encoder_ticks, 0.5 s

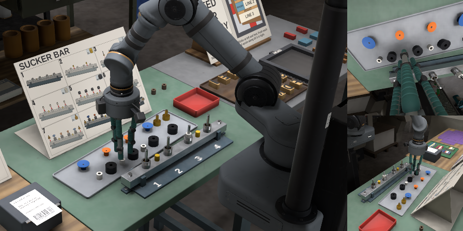R joints 19 -45 42 107 -10 37 -16, 536 112 54, -1 -1 -100, 54 -84 0, 30. Torso joints 822. Camera -468 1064 1046, 55 -64 -53, -74 -67 5
2260,1535,2523,3264,1934,2474,1869,30,822

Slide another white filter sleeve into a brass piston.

2266,1528,2541,3272,1947,2434,1878,30,822
